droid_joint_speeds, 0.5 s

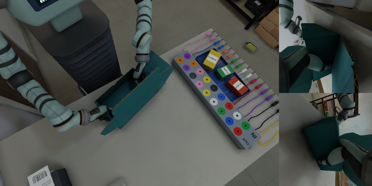R joints 12 15 -8 96 84 -79 -71, 459 -125 26, 52 19 -83, -6 98 19, 5, tips 13 27 106, 23 43 102, 5 45 102. L joints 14 30 -37 110 41 -56 -41, 439 98 24, 69 10 -72, -7 100 7, 0, tips 12 -34 104, 17 -44 104, 5 -44 106. Torso joints 344. Base. Camera 638 -114 697, -26 22 -94, 66 75 0

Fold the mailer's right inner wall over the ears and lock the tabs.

[0.00, 0.00, 0.00, 0.00, 0.00, 0.00, 0.00, 1.00, -0.003, -0.008, 0.002, 0.001, 0.030, 0.018, -0.001, 0.027, 0.019, 0.00, 0.00, 0.00, 0.00, 0.00, 0.00, 0.00, 1.00, 0.000, 0.000, 0.000, 0.000, 0.000, 0.000, 0.000, 0.000, 0.000, 0.000, 0.000, 0.000, 0.000]
